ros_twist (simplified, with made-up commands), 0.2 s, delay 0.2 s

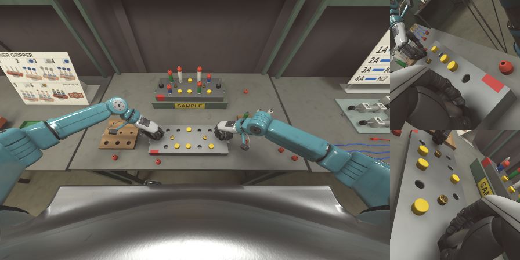R 394 -137 53, -1 -1 -100, 59 80 -1, 19, tips 13 29 124, 23 63 125, 6 62 125. L 394 201 55, 0 0 -100, 15 99 0, 17, tips 17 -31 124, 24 -61 125, 5 -64 125. Base. Head 0 60. Camera 96 0 637, 50 0 -87, 0 -100 0

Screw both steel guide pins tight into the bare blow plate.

right_twist: {linear: {x: 0.004, y: 0.000, z: 0.000}, angular: {x: 0.00, y: -0.02, z: -1.93}}
right_gripper: {position: 0.004}
right_thumb: {thumb_x: 0.000, thumb_y: 0.000, thumb_z: 0.000}
right_index: {index_x: 0.000, index_y: 0.000, index_z: 0.000}
right_middle: {middle_x: 0.000, middle_y: 0.000, middle_z: 0.000}
left_twist: {linear: {x: -0.001, y: 0.002, z: 0.000}, angular: {x: -0.01, y: 0.00, z: -1.94}}
left_gripper: {position: 0.002}
left_thumb: {thumb_x: 0.000, thumb_y: 0.000, thumb_z: 0.000}
left_index: {index_x: 0.000, index_y: 0.000, index_z: 0.000}
left_middle: {middle_x: 0.000, middle_y: 0.000, middle_z: 0.000}
cmd_vel: {linear: {x: 0.000, y: 0.000}, angular: {z: 0.00}}
head: {pan: 0.00, tilt: 0.00}
